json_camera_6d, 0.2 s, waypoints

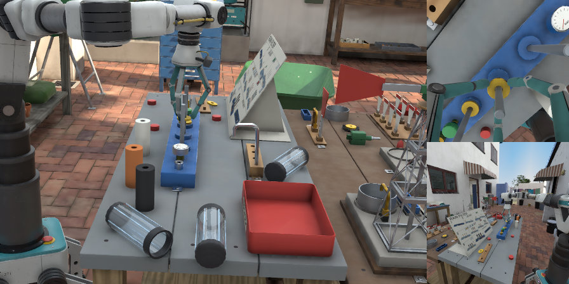R -81 -76 1494, -7 93 35, -97 2 -24, 36, tips 0 -23 200, 22 13 199, -21 13 199. Base. Camera 574, 6 -93 -36
{"arm": {"position": [-0.081, -0.076, 1.494], "rotation": [0.231, 0.359, -0.904, -0.971, 0.019, -0.240], "gripper": 0.036, "thumb": [0.000, -0.023, 0.200], "index": [0.022, 0.013, 0.199], "middle": [-0.021, 0.013, 0.199]}, "base": [0.000, 0.000, 0.000]}

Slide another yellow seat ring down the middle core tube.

{"arm": {"position": [-0.083, -0.041, 1.508], "rotation": [0.231, 0.361, -0.904, -0.971, 0.022, -0.239], "gripper": 0.021, "thumb": [0.000, -0.021, 0.199], "index": [0.019, 0.011, 0.199], "middle": [-0.018, 0.011, 0.199]}, "base": [0.000, 0.000, 0.000]}
